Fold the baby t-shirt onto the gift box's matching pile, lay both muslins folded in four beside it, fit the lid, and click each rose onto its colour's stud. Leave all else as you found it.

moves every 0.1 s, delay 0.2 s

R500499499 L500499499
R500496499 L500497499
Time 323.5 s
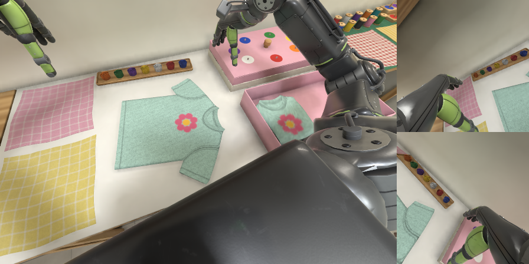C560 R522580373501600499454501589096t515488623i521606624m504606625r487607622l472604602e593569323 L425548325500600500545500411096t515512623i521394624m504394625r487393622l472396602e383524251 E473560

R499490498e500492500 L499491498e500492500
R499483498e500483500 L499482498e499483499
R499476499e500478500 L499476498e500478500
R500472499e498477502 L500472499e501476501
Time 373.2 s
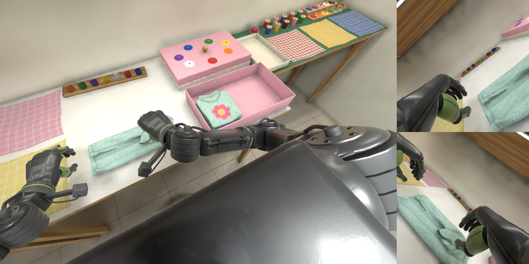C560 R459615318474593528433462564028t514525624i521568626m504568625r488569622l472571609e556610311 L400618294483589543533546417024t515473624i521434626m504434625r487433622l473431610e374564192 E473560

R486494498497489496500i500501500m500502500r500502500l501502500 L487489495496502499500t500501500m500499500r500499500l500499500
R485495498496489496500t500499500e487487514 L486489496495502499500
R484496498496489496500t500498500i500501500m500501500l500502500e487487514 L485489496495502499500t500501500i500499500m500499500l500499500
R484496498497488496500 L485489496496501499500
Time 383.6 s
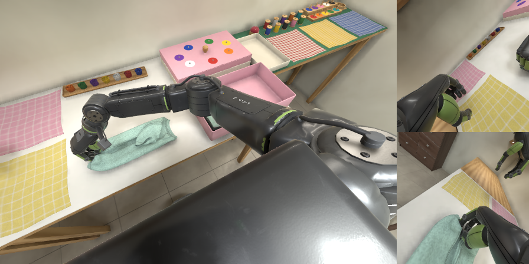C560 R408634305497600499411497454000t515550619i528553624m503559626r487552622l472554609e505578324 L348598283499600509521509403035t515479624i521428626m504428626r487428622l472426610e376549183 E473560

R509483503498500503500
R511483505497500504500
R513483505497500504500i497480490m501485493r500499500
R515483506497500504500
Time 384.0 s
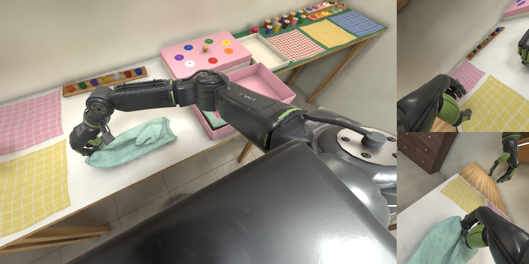C560 R411627306492600496411491455000t512551620i522555625m504560626r487551621l472553609e510577327 L348598283499600509521509403035t515479624i521428626m504428626r487428622l472426610e376549183 E473560

R515483507497500505500
R517484507497499505500
R519485508498499505500e522498509
R520486508497500504500
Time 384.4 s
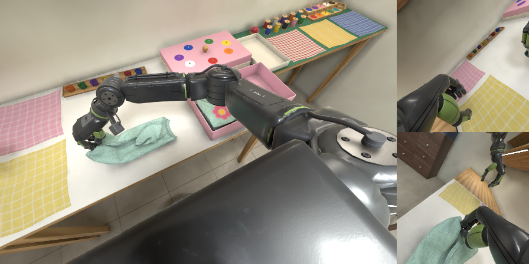C560 R416620309485599492412483455000t512551620i523554625m503560627r487551622l472553609e518577331 L348598283499600509521509403035t515479624i521428626m504428626r487428622l472426610e376549183 E473560

R520488509497500505500
R521490509497500505500
R522492510497500505500
R522493510497500505500
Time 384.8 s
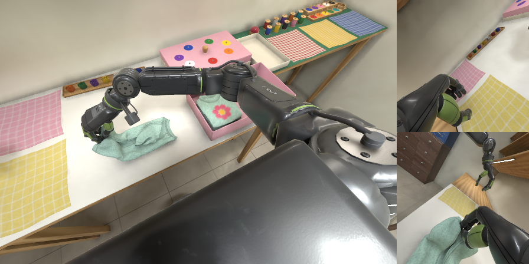C560 R424614312478597489414475456000t512551620i523554625m503560627r487551622l472553609e529578335 L348599283499600509521509403035t515479624i521428626m504428626r487428622l472426610e376549183 E473560

R523496510497500505500
R522498511497500505500
R522500511497500504500
R522502510498500504500
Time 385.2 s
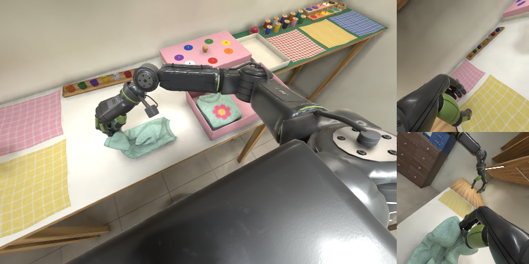C560 R432612317471594485416467457000t512551620i523554625m503560627r487551622l472553609e540580335 L348599283499600509521509403035t515479624i521428626m504428626r487428622l472426610e376549183 E473560

R522504510498500505500
R521506510497500505500
R520507510497500504500
R520508509498500503500
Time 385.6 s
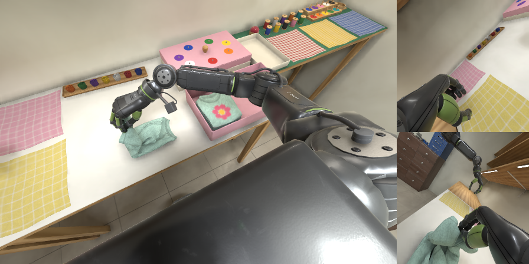C560 R441613321464592482419460458000t512551619i523554625m503560627r487551622l472553609e551584333 L348599283499600509521509403035t515479624i521428626m504428626r487428622l472426610e376549183 E473560

R519509508498500503500e516505495
R518510508
R516511508499500502500
R515511507499499503500
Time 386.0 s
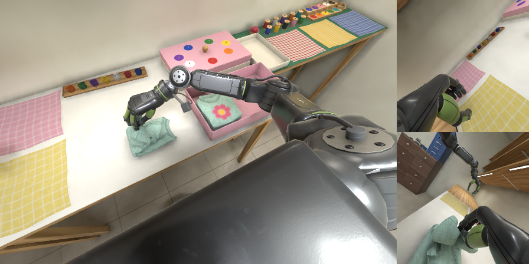C560 R449616325459589479421454460000t512551619i523554625m503560627r487551622l472553609e559588331 L348599283499600509521509403035t515479624i521428626m504428626r487428622l472426610e376549183 E473560

R515512507499500503500
R513511506499500502500
R512511505
R510510504
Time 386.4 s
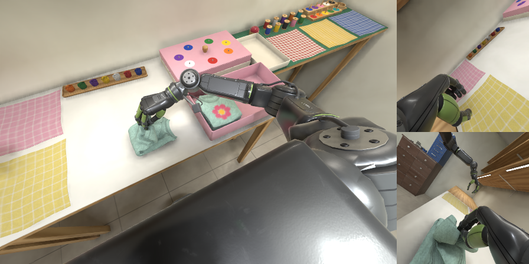C560 R455621328455587477423450460000t512551619i523554625m503560627r487551622l472553609e564591328 L348598283499600509521509403035t515479624i521428626m504428626r487428622l472426610e375549183 E473560

R509509503499500500500
R508508503
R507507503500500501500
R505506502
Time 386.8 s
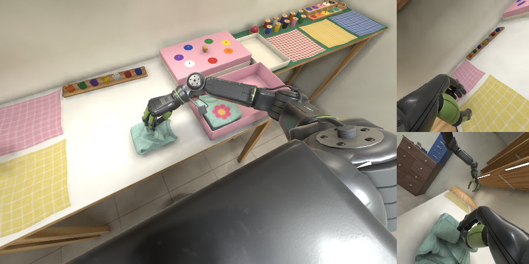C560 R459626330455586476424449461000t512551619i523554625m503560627r487551622l472553609e566593325 L348598283499600509521509403035t515479624i521428626m504428626r487428622l472426610e375549183 E473560

R504505502
R504503501
R503501500
hold
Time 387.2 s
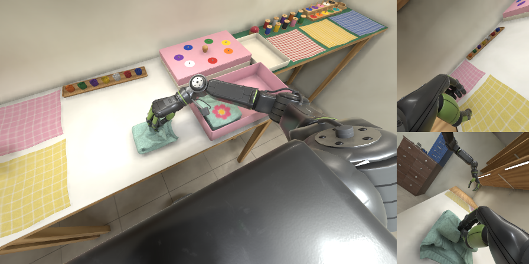C560 R461629332454585476424448461000t512551619i523554625m503560627r487551622l472553609e567594324 L348598283499600509521509403035t515479624i521428626m504428626r487428622l472426610e375549183 E473560

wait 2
Ri497481491
Rt506513493i497488494m501490495r500503500l500504500
Rt504493502i499500499m501498498r500509500l501506500
Rt504480505i500508500m502502498r500511500l500512500
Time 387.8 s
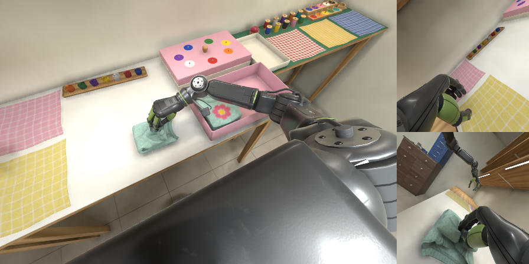C560 R461629332454586476424448461000t512551619i522555625m503560627r487551622l472553609e567594324 L348598283499600509521509403035t515479624i521428626m504428626r487428622l472426610e375549183 E473560

Rt505478505i500509500m502502498r500509500l500509500
Rt503483504l500506500
Rt500494501i500502500
Rt499500500l500501500
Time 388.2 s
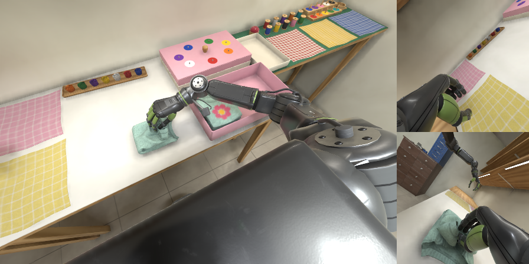C560 R461629332454586476424448461011t515535623i521561625m504562625r487562622l472563609e567594324 L348598283499600509521509403035t515479624i521428626m504428626r487428622l472426610e375549183 E473560

hold
Rm499500501
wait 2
R502499500m500501500l500501500
R505498502
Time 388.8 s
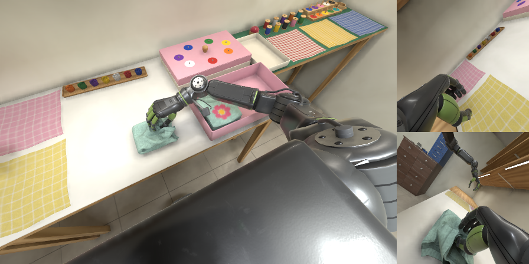C560 R461629332454586476424448461018t515530624i521563625m504563626r487564622l472566609e567594324 L348598283499600509521509403035t515479624i521428626m504428626r487428622l472426610e375549183 E473560

R509496504t500499500i500501501r500501500l500501500
R512492506500500499500m500501500l500501500
R513488506501500499500t500497500i500503500m500502500r500503500l500503500
R509484505502500497500
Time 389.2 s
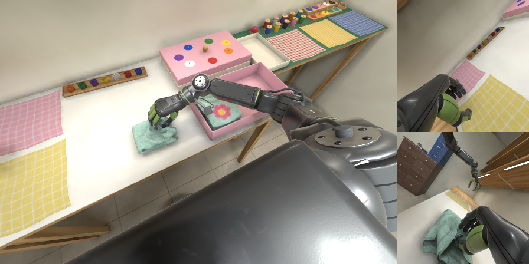C560 R464628333454586476424448461019t515530624i521564626m504564626r487565622l472567609e569594324 L348598283499600509521509403035t515479624i521428626m504428626r487428622l472426610e375549183 E473560

R503480501503500495500t500496500i500504500m500504500r500504500l500504500e503483510
R499476499504500493500e500478514
R496474497504500492500t500496500i500504500m500504500r500504500l500504500
R493480496504500491500
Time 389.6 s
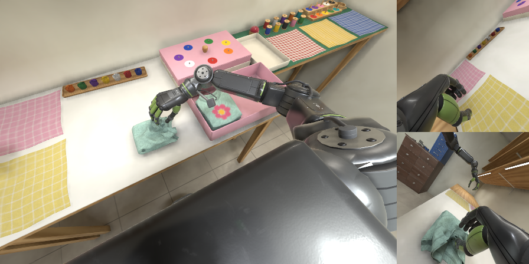C560 R466621334459589479421454459027t515526624i521568625m504568626r487568622l472570609e571589326 L348598283499600509521509403035t515479624i521428626m504428626r487428622l472426610e375549183 E473560

R491487495505500491500t500496500i500504500m500504500r500504500l500504500
R487493492505500491500
R483496489505500491500t500496500i500504500m500504500r501504500l500504500
R480498487505500491500
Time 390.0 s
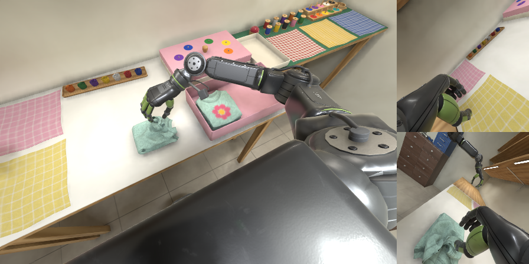C560 R463615333472595486416469457035t515522624i521572625m504572626r487573622l472575609e568581332 L348598283499600509521509403035t515479624i521428626m504428626r487428622l472426610e375549183 E473560

R478498486505500492500t500496500i500504500m500504500r500504500l500504500 L501499499500501500500
R478498487505500492500
R480499488505500492500
R482502489504500493500e471491505 L502498500
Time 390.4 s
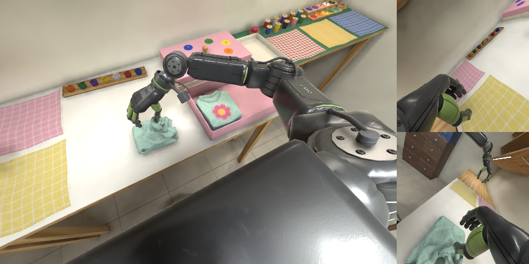C560 R454614328485599492412483455043t514518624i521576625m504576626r488577622l472579609e557577336 L348599283499600509521509403035t515479624i521428626m504428626r487428622l472426610e375549183 E473560

R485507490503500494500
R488511492502500496500
R490514493502500497500
R493512494502500498500
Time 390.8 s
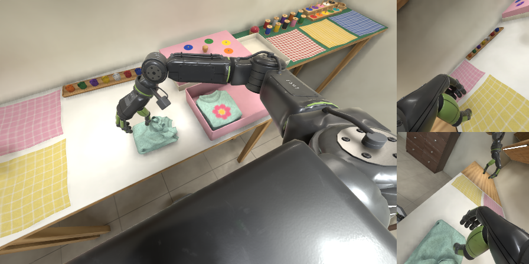C560 R447617324496600498411495454045t514517624i521577625m504577626r487578622l472580609e545574338 L348598283499600509521509403035t515479624i521428626m504428626r487428622l472426610e376549183 E473560

R496508496501500498500
R498504498
hold
hold
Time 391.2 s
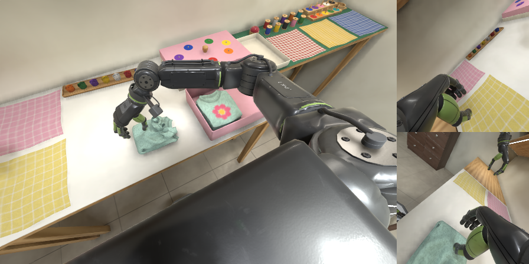C560 R444621322500600499411500455045t514517624i521577625m504577626r487578622l472580609e540575337 L348598283499600509521509403035t515479624i521428626m504428626r487428622l472426610e376549183 E473560

hold
R501500501
R500503502
R500505504
R499507505
R499508506501499500500
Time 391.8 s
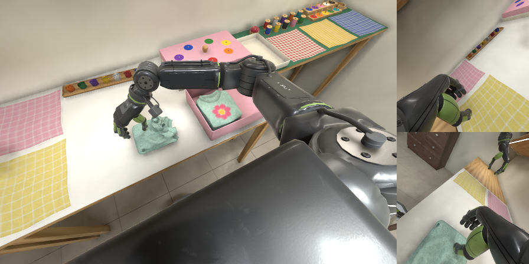C560 R444623323500600499411499454045t514517624i521577625m504577626r487578622l472580609e539576337 L348598283499600509521509403035t515479624i521428626m504428626r487428622l472426610e376549183 E473560

R499509507
R500509507
R501509507
R502507506
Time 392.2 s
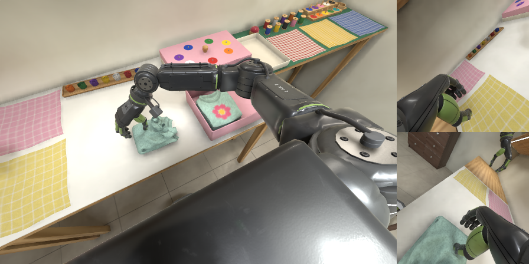C560 R443626325500600500411500454045t514517624i521577625m504577626r487578622l472580609e538577336 L348598283499600509521509403035t515479624i521428626m504428626r487428622l472426610e376549183 E473560

R503504504t501500500i500499500m500499500r500499500l500499500
R506502504
R509501505t500502500r500496500l500496500
R512500506t500501500i500499500m500499500r500499500l500499500
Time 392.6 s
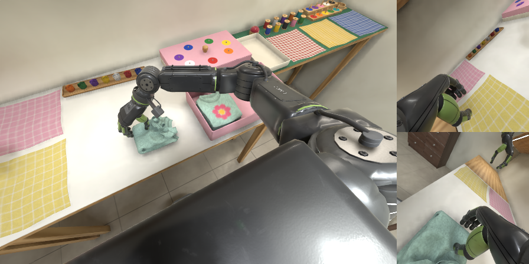C560 R443630328500600500411500454045t515517624i521577625m504577626r487578622l472580609e538579336 L348598283499600509521509403035t515479624i521428626m504428626r487428622l472426610e376549183 E473560

R514500506r500496500l500497500
R515500507t500505499i500497499m500497499r500495500l500495500
R515500507t501511498i500494499m500496499
R515500507t501516497i500491499m500495499r500497500l500496500
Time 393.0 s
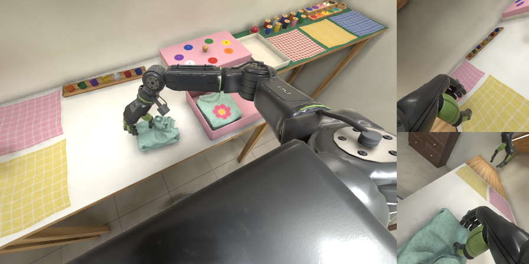C560 R446630330500600500411500454043t515518624i521576625m504576626r487576622l472577609e542579336 L348598283499600509521509403035t515479624i521428626m504428626r487428622l472426610e376549183 E473560

R514500506m500496499r500497500
R513500506t500504500m500497500r500496500l501496500
R512500506t500499501m500497500r500496500e509496501
R512500506t499495501i500501500m500499500r500499500l500499500
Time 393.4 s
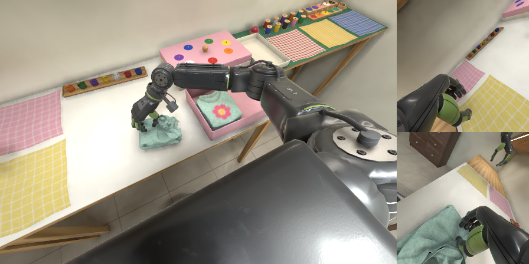C560 R453631333500600500411500454021t516533622i521567624m504571624r487570622l472572609e547579336 L348598283499600509521509403035t515479624i521428626m504428626r487428622l472426610e376549183 E473560

R513500506t499491502i500504501m500502501r500504500l500504500
R513501506t499489502i500506501m500504501r500507500l500506500
R513500506
R513499506t500493501
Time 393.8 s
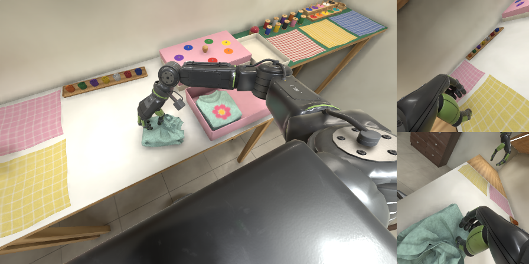C560 R458631336499600500411500454024t515529623i521568624m504569625r487568622l472570609e552578336 L348599283499600509521509403035t515479624i521428626m504428626r487428622l472426610e376549183 E473560

R513499506
R513499506
R513500506r500499500
R513500506t500501500
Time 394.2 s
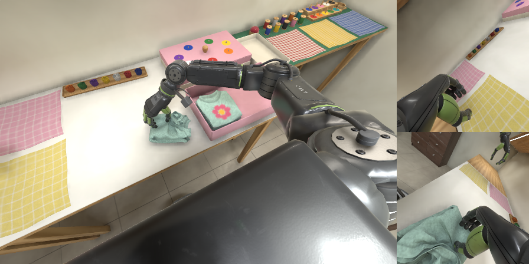C560 R463632339499600500411500454037t515520625i521572625m504572625r487573622l473575609e556578336 L348599283499600509521509403035t515479624i521428626m504428626r487428622l472426610e375549183 E473560

R513499506
R512499505
R511499505t500501500
R510499504
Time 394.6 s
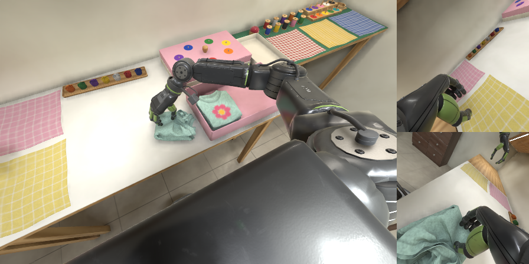C560 R468632342499600500411500454037t515520625i521572625m504572625r487573622l473575609e560578335 L348599283499600509521509403035t515479624i521428626m504428626r487428622l472426610e375549183 E473560

R508499504
R506500502
R505500502
hold
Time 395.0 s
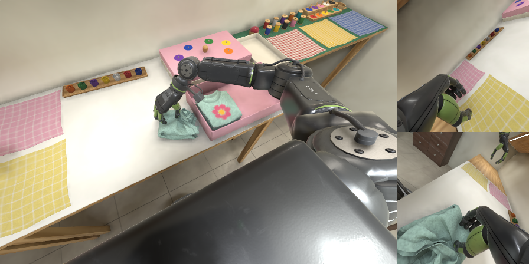C560 R472632343499600500411499454036t515521625i521572625m504572625r487573622l473575609e563577335 L348599283499600509521509403035t515479624i521428626m504428626r487428622l472426610e375549183 E473560

hold
hold
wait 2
R500492499500502500500t500499500r500501500
R499486498500504500500i500501500m500501500l500501500
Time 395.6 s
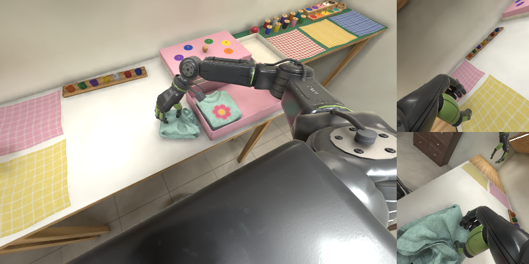C560 R473632344499600500411500454036t515522625i521572625m504572625r487573622l473575609e564577335 L348599283499600509521509403035t515479624i521428626m504428626r487428622l472426610e375549183 E473560

R498482498500505500500
R496482497500507500500t500498500i500502500m500502500r500502500l500502500
R496485497500509500500e502491503
R496490497500511500500t500497500i500502500m500502500r500503500l500503500
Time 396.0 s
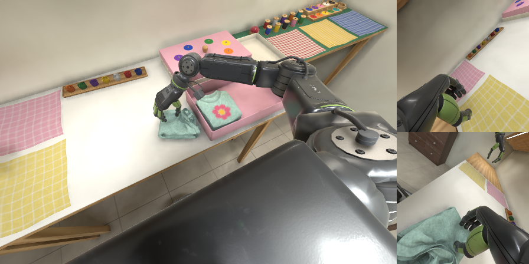C560 R472627343500600500409500458037t515521625i521573625m504573625r487573622l473575609e564575335 L348599283499600509521509403035t515479624i521428626m504428626r487428622l472426610e375549183 E473560

R496493497500512500500i500502500
R496494497500512500500t500497500i500503500m500503500r500502500l500503500
R496495497500512500500
R496496497500512501500t500497500i500502500m500503500r500502500l500502500
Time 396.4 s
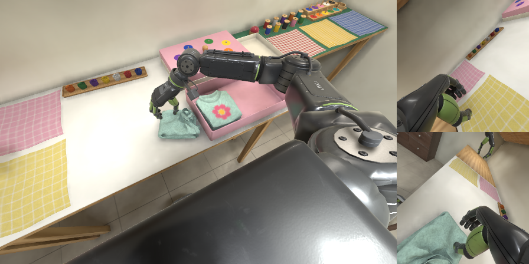C560 R470623342500600500404500473042t515518625i521575625m504575625r487576622l472578609e565573336 L348598283499600509521509403035t515479624i521428626m504428626r487428622l472426610e375549183 E473560

R497497497500512501500
R497498497500512500500i500502500r500502500l500502500
R497498497500509500500
R498498498500506501500
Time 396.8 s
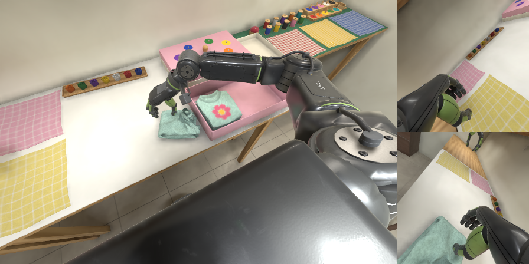C560 R468621342500600500400500491048t515515625i521578625m504579625r487578622l472581610e566572336 L348598283499600509521509403035t515479624i521428626m504428626r487428622l472426610e375549183 E473560

R500499499500504501500
R501499500
hold
hold
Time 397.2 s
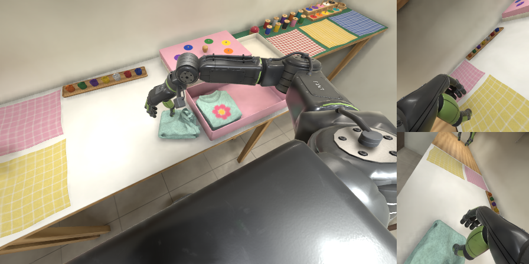C560 R466621341500600500400500502049t515515625i521579625m504579625r487579622l472582610e566573336 L348598283499600509521509403035t515479624i521428626m504428626r487428622l472426610e375549183 E473560

R501502499
R501505499i500499500l500499500
R501508498
R500510498t500501500m500499500r500499500
R500511498
